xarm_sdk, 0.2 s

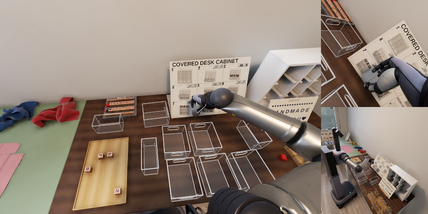R 449 -317 125, 3 -1 -100, 100 -8 3, 20, tips 13 17 104, 13 62 105, 6 37 62, -8 34 55. Base. Head -20 49. Camera 124 -28 611, 62 -22 -76, -34 -94 0
arm.set_servo_cartesian([449.1, -317.4, 125.5, 178.0, 0.4, 85.6])
arm.set_gripper_position(211)
arm.move_thumb(12.6, 16.6, 104.3)
arm.move_index(12.8, 62.0, 105.1)
arm.move_middle(5.7, 36.6, 62.4)
arm.move_ring(-8.3, 33.8, 55.4)
base.move(0.0, 0.0, 0.0)
head.move(-20.0, 49.0)

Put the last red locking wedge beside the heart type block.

arm.set_servo_cartesian([449.8, -317.9, 124.9, 178.0, 0.4, 85.6])
arm.move_thumb(12.6, 16.9, 104.3)
arm.move_index(12.8, 61.6, 105.9)
arm.move_middle(5.6, 37.0, 62.2)
arm.move_ring(-8.2, 33.8, 55.5)
base.move(-16.3, -31.7, -6.7)
head.move(-19.8, 49.0)
